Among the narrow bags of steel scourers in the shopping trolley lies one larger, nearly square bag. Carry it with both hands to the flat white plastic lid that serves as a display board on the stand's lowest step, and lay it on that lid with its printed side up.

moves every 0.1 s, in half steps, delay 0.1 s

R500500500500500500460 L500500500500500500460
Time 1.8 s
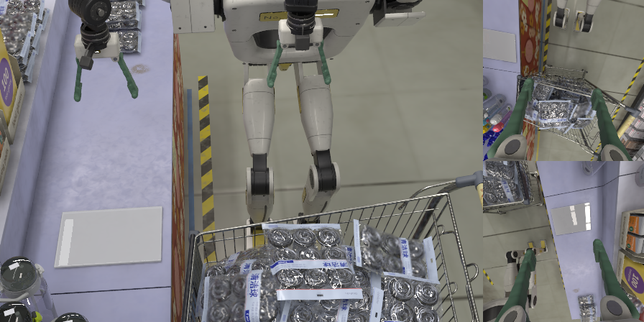C543 R411784608500600500400500494124e395695681 L529780615500600500600500506124e599700632

R500500500495500497460 L504502493499492502460
R501500498488500493460 L510506482494480506460e526496503
R505500496480500487460 L515510469492466510460e542492507
R511500492475502479460 L518512462491454513460e550496504
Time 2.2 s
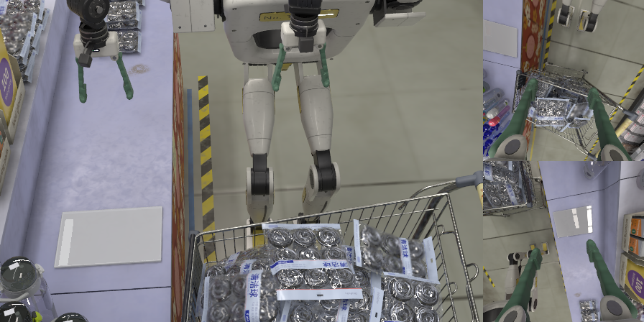C543 R411784608503600494400503494091e392697684 L530781612497600497599503516102e602700632

R520504488472502471472 L522514455489446517461
R528506481473502467500 L522514451489440519500
R536506476476502464500 L523516449491440520500
R541506475482500463500e443610517 L522516451491440520500
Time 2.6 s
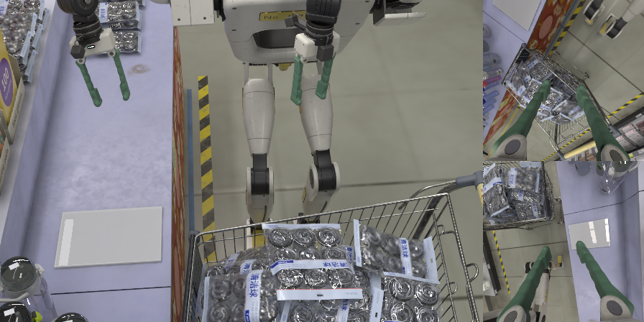C543 R417785604527592472404526492056e373721697 L535785601487598486579519558056e616704629

R547508473484500459500e456604510 L522514451493440521500
R553508470486500458500e467588510 L522512451494440524500
R558508465487500457500e477574508 L524514452496440525500
R563508464489500458500e483566502 L525514450496440528500
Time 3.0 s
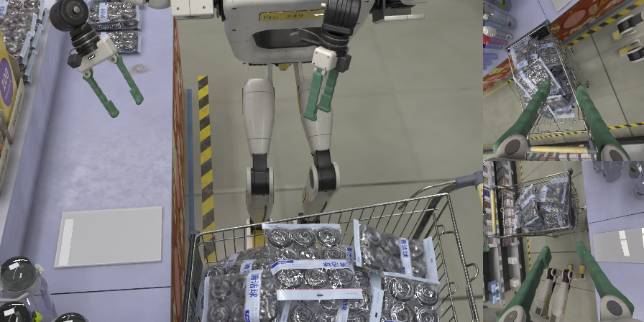C543 R428787598553576463416553488056e366740699 L540788590479595475542532585056e627711627

R567508461492498457500 L522512451496440528500
R570508459493496458500 L522512451498440529500
R571510454495496459500 L521512450497442530500
R572510455498496462500 L522512448498444533500e540534497
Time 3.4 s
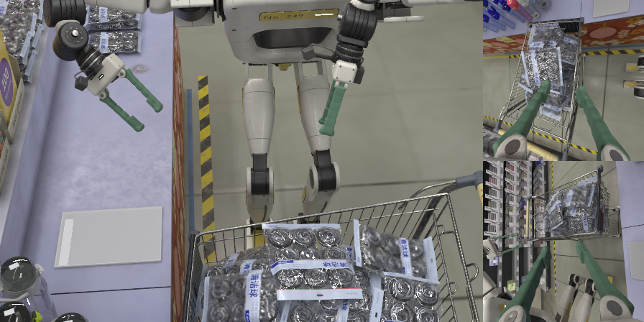C543 R443789589574555461436575483056e363752694 L545790579473589463494537593056e636719625

R571510454499496468500 L522512451499444536500e541534500
R571510454499496472500 L522512451500446537500e542548493
R570512456502496476500 L521512450501448539500e541554492
R569512453503494481500 L520510447502448542500e541556495
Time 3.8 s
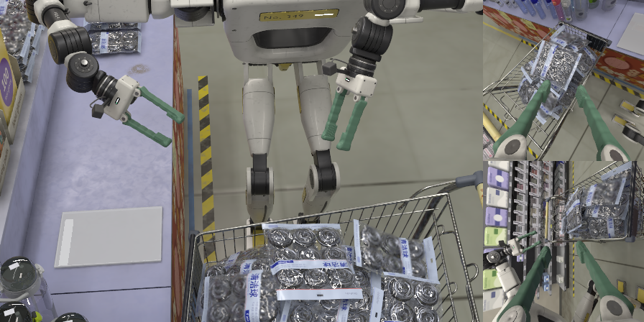C543 R456790581585539464452586481056e363761684 L549793570468582453455530584056e642725624

R567512452505494487500 L521510445504450543500e541552500
R567510452507492492500 L521510445505454546500
R567510452507492499500 L521510445505456549500
R569512453507492504500 L522510443508460552500
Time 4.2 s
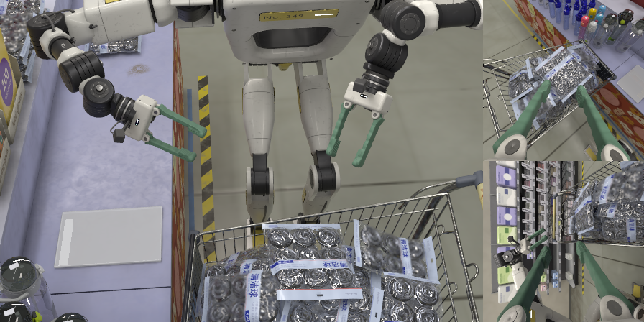C543 R470793570590533471461590483056e367776665 L553795558462573443421507561056e651737624

R567512452508492511500 L521510441512464554500
R565514451508492518500 L518508442513468555500
R564512450508492523500e569482390 L516508441517474557500
R564514450507492529500e578462390 L517506439522482560500
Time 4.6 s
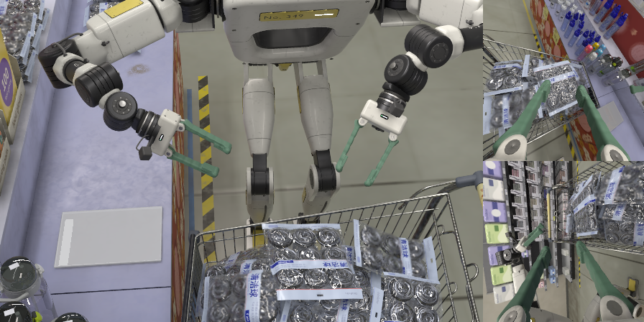C543 R485796560588542479454588485056e378783642 L557797546451562439413468538056e660752626

R563514448506494535500e588448393 L517506439527488558500
R563514448504496539500 L516508438534492555500
R556512451501498539500e595426417 L514506441538496548500
R549510456499502536500e585420437 L511504447539500537500
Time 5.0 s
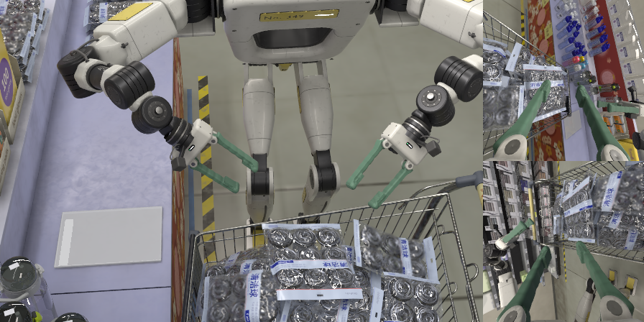C543 R499799547574566486433572486056e401769615 L561799531431551449434426514056e664767627

R538508464496504528500e565428456 L509504459536502526500
R529508472496504520500e548450474 L507504467530500516500
R518506480497504514500e532466488 L504504480520498509500
L500500491
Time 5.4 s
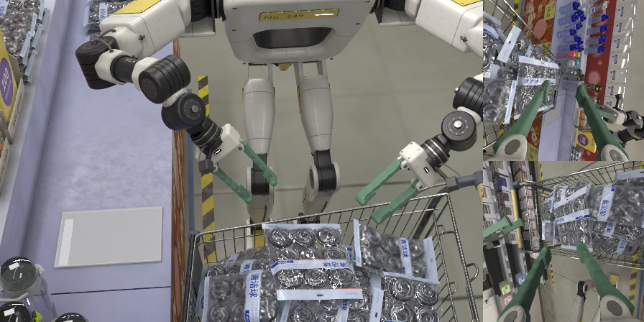C543 R506801541562577483421560486056e413757609 L562799524423551460446416497056e656767621

R501500498
hold
L500498500500500500500
hold
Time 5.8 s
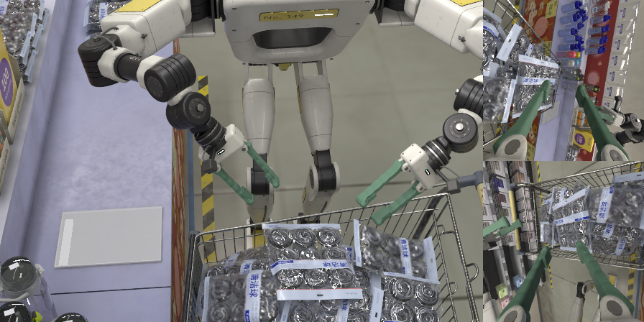C543 R506801541561577483421560486056e413757608 L562799523423551461446416496056e656767621

hold
R500504500e501512498 L500506500
R500518500e507540492 L500518500e500522496
R500536500e510568485 L500536500e498548492
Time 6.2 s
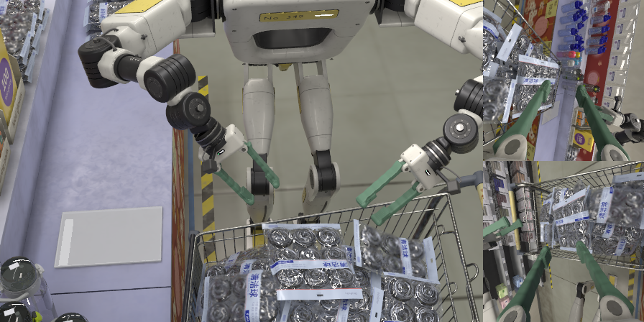C543 R506802541561577483421560486056e414760608 L562801523423551461446416496056e656769621

R501550498e510580485 L499550497e498562492
R501552498e509576487 L499554497e498564492
R501540498e506558489 L500538500500500500500e499550493
R500532500e506550489 L501532503e501544494
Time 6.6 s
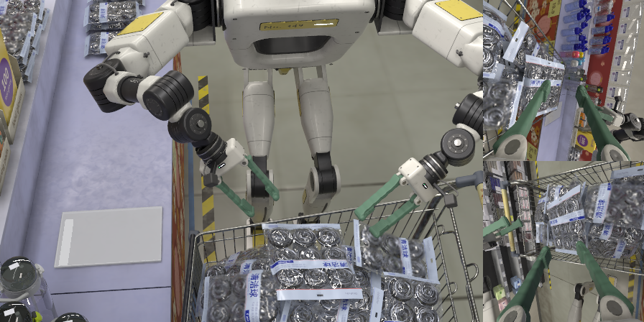C543 R506812540561577483421560487056e415776605 L562811523423551461446416496056e656781620

R501528503e503544490 L500528500e502540492
R500536500e500546491 L501536498e502546492
R499540497e498544492 L501538498e502550492
R500536500e498542492 L500536500e502550492
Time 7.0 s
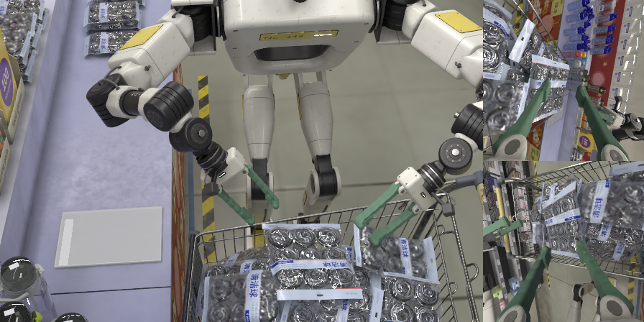C543 R506820540561577483421560486056e415786604 L562819523424551461446416496056e657791618

R502530501e496536491 L499532502e502548492
R500530500e495536493 L499532502e502550492
R499526502e495534493 L500526500e501550489
Re495522493 L500510500e499538490
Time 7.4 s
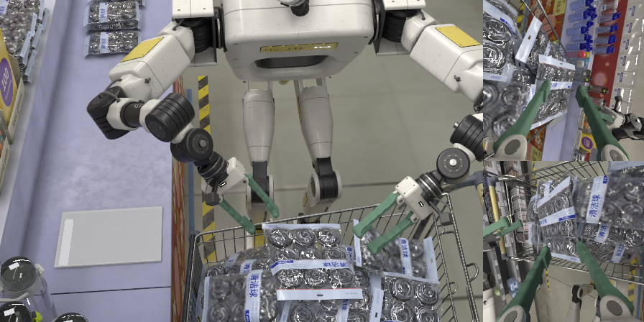C543 R506826541561577483421560486056e414794602 L562825523424551461446416496056e657802617

hold
L499494502
hold
R500504500
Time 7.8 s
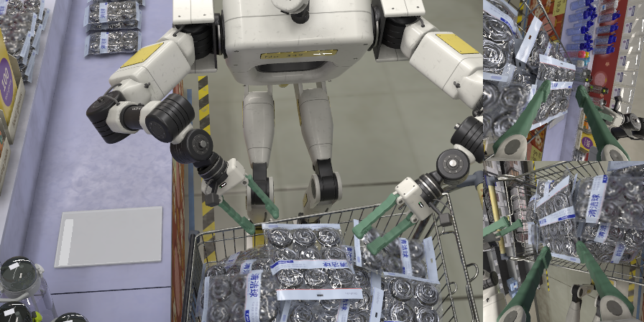C543 R506826541561577483421560486056e414794601 L562824524423551461446416496056e657804616

hold
R502508501 L499516493
R503516504e494502503 L499534486
R504528502e486502508 L495550479
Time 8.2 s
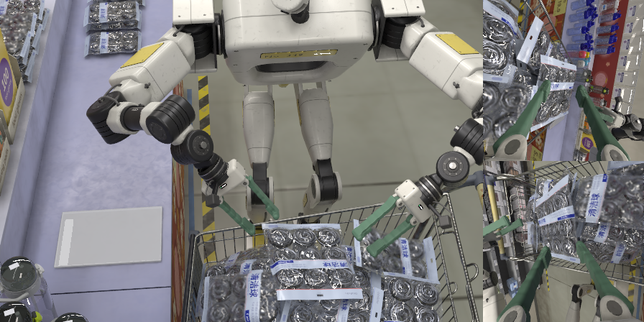C543 R507828541561577483421560486056e414795602 L562828522424551461446416496056e656805616

R504536502e484502509 L492558477499502502500
R505544503499500502500e484504509 L488560480
R508546502e486504508 L484558484
R517544502e493502505 L474548488
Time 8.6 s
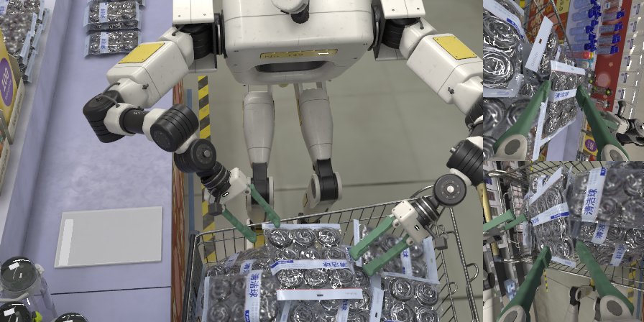C543 R508836542560578482420559486056e411795603 L560841518423550462447416497056e652811614

R524540502e503506499 L467536489
R529530502e513512493 L466524491
R533520502e515512492 L465510490
R525510500 L474502493
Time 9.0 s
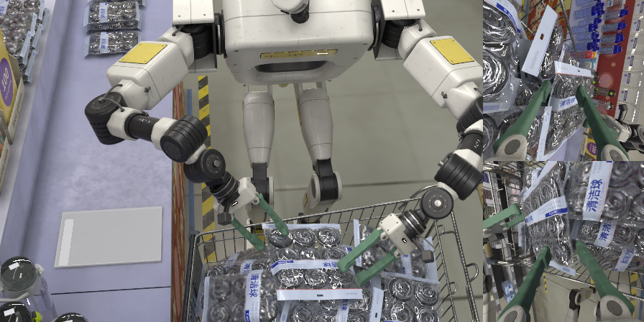C543 R514843542561578482420559486056e413797602 L553846515423550461447416497056e646813612

R511504501
hold
R500500500498502499460 L500500500500500500460
R500500500500502500460 L500500500500500500460
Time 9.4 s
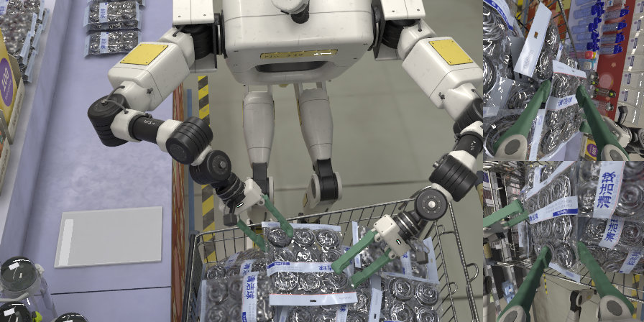C543 R515844542561577482420559486056e414797602 L551846515423550461447416497056e645813611

R500500500500500500460 L500500500500500500460
R500498500500500500461 L500500500500500500460
hold
hold
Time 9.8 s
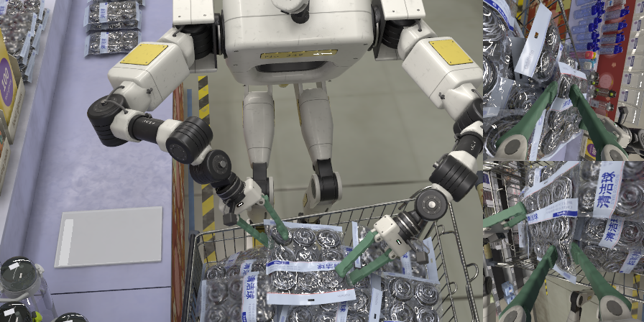C543 R515843542560578482420559487015e414797602 L551846515423551461446416497014e645813611

hold
hold
hold
hold
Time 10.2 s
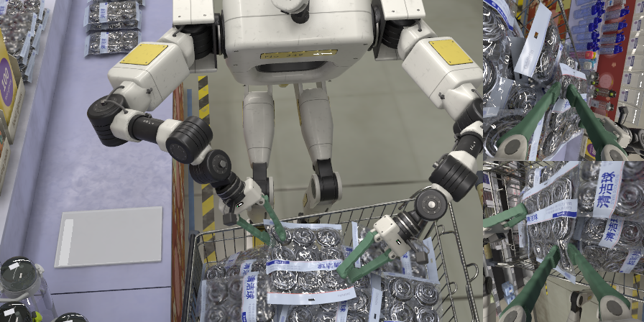C543 R515843542560578482420559487014e414797602 L551846515423551461446416497013e645813611

hold
hold
hold
hold
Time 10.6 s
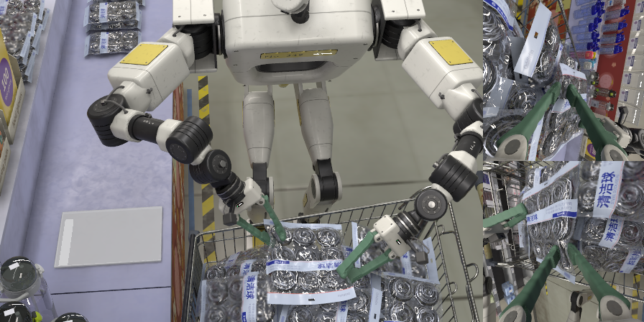C543 R515843542560578482420559487014e414797602 L551846515423551461446416497013e645813611

hold
hold
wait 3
R500486500501498498500 L499482502
R499470502502498496500 L496462503501500498500
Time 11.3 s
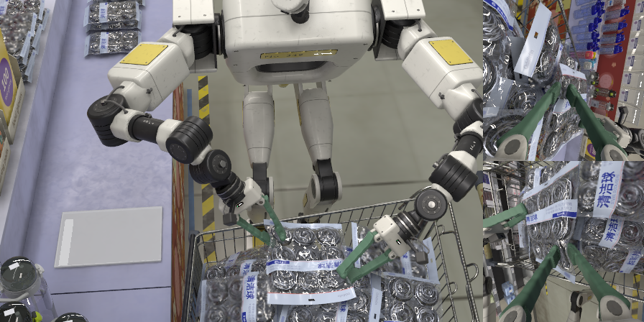C543 R515843542561578482420559487014e414797602 L551846515423551461446416497013e645813611

R495452504502500492500 L491444504504500493500
R491446509503500490500 L486436508506500489500
R484444512506500489500 L480434512506500489500
R482450513506500489500 L476442514505500491500
